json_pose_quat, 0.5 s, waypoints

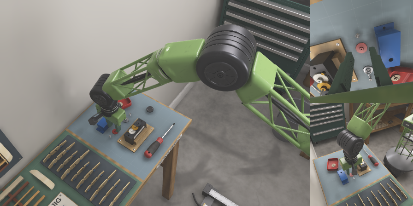R 1003 5 889, 0 -1 -100, 97 -23 0, 33. Base. Camera 599 541 1886, 24 -57 -79, -93 -37 -1
{"arm": {"position": [1.003, 0.005, 0.889], "rotation": [0.001, 0.783, 0.621, -0.003], "gripper": 0.033}, "base": [0.000, 0.000, 0.000]}

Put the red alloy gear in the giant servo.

{"arm": {"position": [1.003, 0.004, 0.861], "rotation": [0.002, 0.784, 0.621, -0.002]}}
